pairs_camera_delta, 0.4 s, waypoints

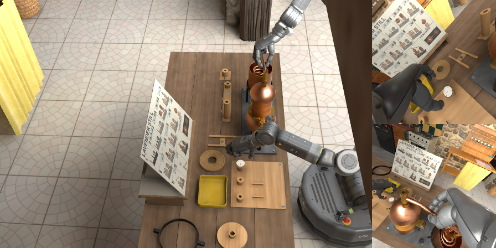R 329 -255 1882, 5 86 50, -100 0 9, 7, tips 15 33 124, 24 55 125, 6 55 125, -10 43 56, -22 42 51. L 234 127 1884, 4 66 75, 94 24 -25, 66, tips 15 -6 124, 24 -87 125, 6 -87 125, -10 -40 66, -21 -39 59. Base. Camera 1636, -5 -66 -75

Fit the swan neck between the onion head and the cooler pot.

R: position x=+1 y=+7 z=+7 grip=-7 thumb thumb_x=+0 thumb_y=+10 thumb_z=-3 index index_x=-1 index_y=-5 index_z=-2 middle middle_x=+0 middle_y=-6 middle_z=-3 ring ring_x=+0 ring_y=+0 ring_z=+0 little little_x=+1 little_y=-1 little_z=+1 | L: position x=+0 y=+0 z=+0 rotation rx=+0.1 ry=+0.0 rz=+0.0 grip=-1 thumb thumb_x=+0 thumb_y=+0 thumb_z=+0 index index_x=+0 index_y=+1 index_z=+0 middle middle_x=+0 middle_y=+0 middle_z=+0 ring ring_x=+0 ring_y=+0 ring_z=+0 little little_x=-1 little_y=+0 little_z=+0 | base forward=+0 left=+0 turn_left=+0.0
